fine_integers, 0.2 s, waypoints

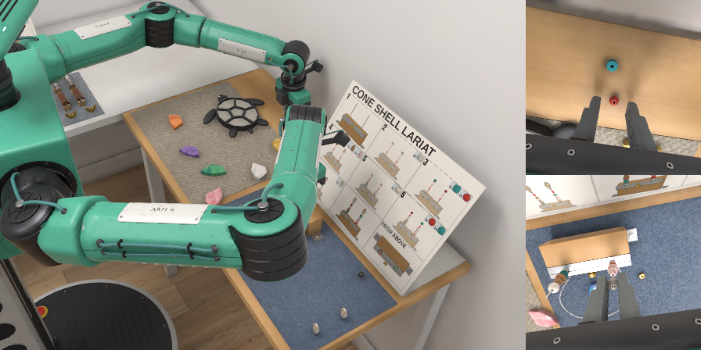R 590 -212 122, 0 -1 -100, 10 -99 1, 13. L 751 139 29, 1 0 -100, 10 -99 0, 31. Base. Camera 147 -953 1025, 31 65 -70, 91 -42 1
58984,-21199,12200,31297,1579,7,1253,75109,13858,2943,31368,1589,84,3146,0,0,0

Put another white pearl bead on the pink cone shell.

59014,-21180,10404,31300,1588,23,34,75097,13873,2942,31316,1431,77,3146,5,0,2
